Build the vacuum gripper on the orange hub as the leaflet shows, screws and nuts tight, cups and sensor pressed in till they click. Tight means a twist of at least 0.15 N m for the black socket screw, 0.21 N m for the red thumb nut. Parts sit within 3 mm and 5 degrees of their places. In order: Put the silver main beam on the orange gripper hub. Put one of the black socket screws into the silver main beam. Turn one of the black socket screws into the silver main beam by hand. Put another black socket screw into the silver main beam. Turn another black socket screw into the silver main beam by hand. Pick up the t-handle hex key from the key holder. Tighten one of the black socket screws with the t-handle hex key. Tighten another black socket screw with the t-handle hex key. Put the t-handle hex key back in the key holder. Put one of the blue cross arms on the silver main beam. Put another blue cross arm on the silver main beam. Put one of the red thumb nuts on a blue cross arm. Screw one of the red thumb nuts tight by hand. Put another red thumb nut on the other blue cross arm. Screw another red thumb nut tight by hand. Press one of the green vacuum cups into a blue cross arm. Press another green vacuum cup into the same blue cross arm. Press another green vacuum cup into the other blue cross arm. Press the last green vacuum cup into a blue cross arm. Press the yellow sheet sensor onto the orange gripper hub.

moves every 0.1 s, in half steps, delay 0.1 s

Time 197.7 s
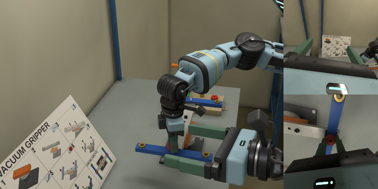C529 R517671467501600500499500400029e582607508 L512598378411507546546509588110e590636295

R504502500498610498500
R504502500498610498500
R504502500498610498500
R504502500498610500500e502482494
R502502500498610500500
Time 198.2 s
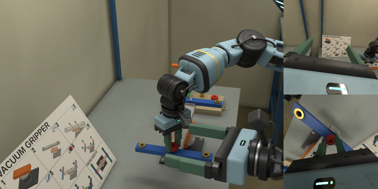C529 R518671467501600500414501449029e582605507 L512598378411507546546509588110e590636295

R502502500498610500500
R502502500500610500500
R502502500500604500500
R500502500500564500500
R500502500500522500500
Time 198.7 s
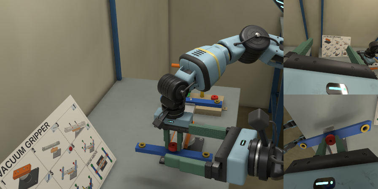C529 R518671467501600500412501547028e583600505 L512598378411507546546510588110e591636295

hold
hold
R500502502500500500512
hold
hold
